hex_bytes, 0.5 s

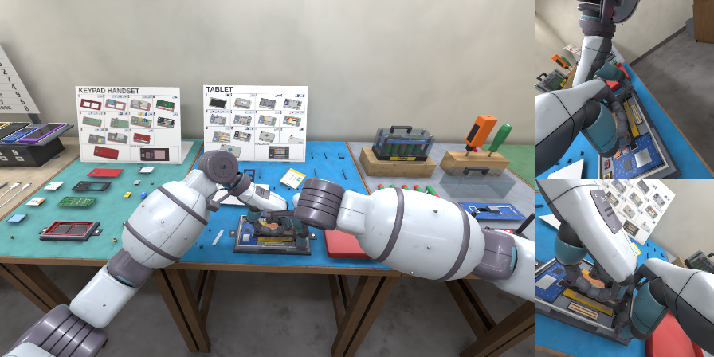R 92 537 465, 1 100 2, 12 -3 99, 28, tips 23 24 136, 24 91 138, 9 54 85. L 11 542 460, 8 100 -1, -100 8 3, 0, tips 24 -49 131, 29 -64 133, 9 -56 79. Base. Camera 557, 0 60 80, 100 0 0

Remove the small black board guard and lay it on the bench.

80180B7AB800800800CB88038127E98047F27F38008007EB800800800800800800FED800800800800800800800800800800800800
